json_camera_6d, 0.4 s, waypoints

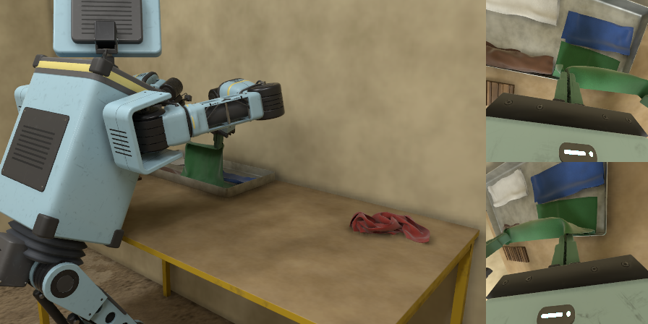R -93 -63 1700, -10 76 64, 77 46 -43, 2. L -224 -97 1822, 22 85 48, 76 16 -63, 3. Base. Camera 1366, 1 -97 -26
{"right": {"position": [-0.093, -0.063, 1.700], "rotation": [0.626, -0.452, 0.635, 0.774, 0.461, -0.435], "gripper": 0.002}, "left": {"position": [-0.224, -0.097, 1.822], "rotation": [0.614, -0.505, 0.607, 0.759, 0.164, -0.631], "gripper": 0.003}, "base": [0.000, 0.000, 0.000]}

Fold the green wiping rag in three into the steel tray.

{"right": {"position": [-0.081, -0.050, 1.716], "rotation": [0.626, -0.453, 0.634, 0.774, 0.459, -0.437], "gripper": 0.000}, "left": {"position": [-0.205, -0.086, 1.845], "rotation": [0.613, -0.507, 0.606, 0.759, 0.166, -0.629], "gripper": 0.000}, "base": [0.000, 0.000, 0.000]}
